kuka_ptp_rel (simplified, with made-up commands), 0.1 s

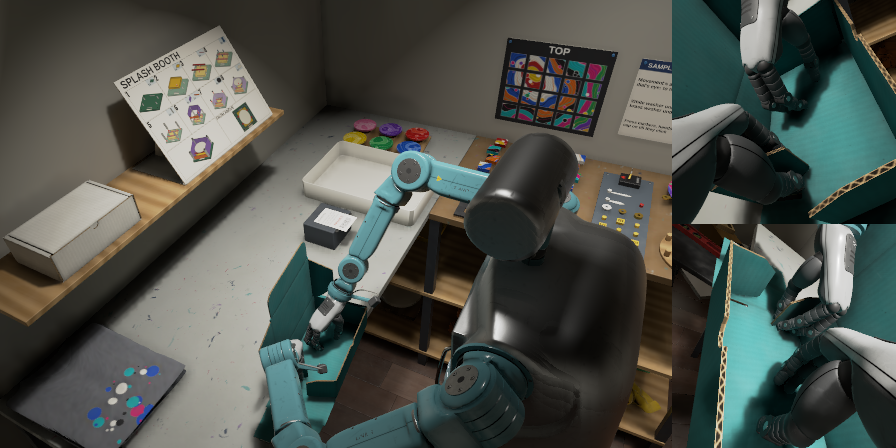R joints 98 9 -147 84 163 2 -54, 473 -33 16, -1 -1 -100, 47 88 -1, 36, tips 14 18 124, 21 69 124, 4 70 124. L joints 53 30 -70 83 66 -49 -12, 486 84 17, -7 0 -100, -55 84 4, 0, tips 16 -37 125, 21 -52 125, 4 -53 124. Torso joints 387. Base. Camera -1 692 1129, 39 -66 -64, -88 -47 -5

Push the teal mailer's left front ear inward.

R: PTP_REL {A1 0.23, A2 -0.72, A3 -0.70, A4 -0.16, A5 0.55, A6 0.42, A7 0.52}
R: GRIP(21.2)
L: PTP_REL {A1 0.17, A2 -0.05, A3 0.07, A4 0.18, A5 -0.05, A6 -0.28, A7 0.25}
L: GRIP(2.2)
L: SET_thumb({thumb_x 0.5, thumb_y 1.6, thumb_z 0.0})
L: SET_index({index_x 0.1, index_y -1.0, index_z 0.3})
L: SET_middle({middle_x -0.1, middle_y -1.0, middle_z -0.1})
